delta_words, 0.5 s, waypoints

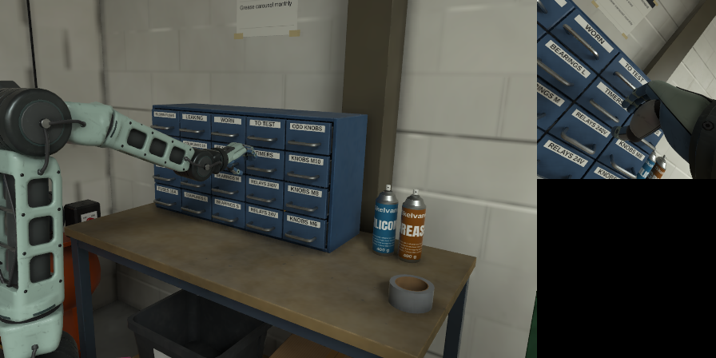R -69 240 1234, 45 63 63, 37 -78 51, 35, tips 13 15 104, 18 63 105, 3 63 106, -10 64 102, -23 66 92. Camera 1363, 0 22 98, 100 -2 0

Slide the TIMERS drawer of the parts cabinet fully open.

R right 21 down 18 away 64 ccw 1 open 1t500500500i500501500m500500500r500500500l500500500
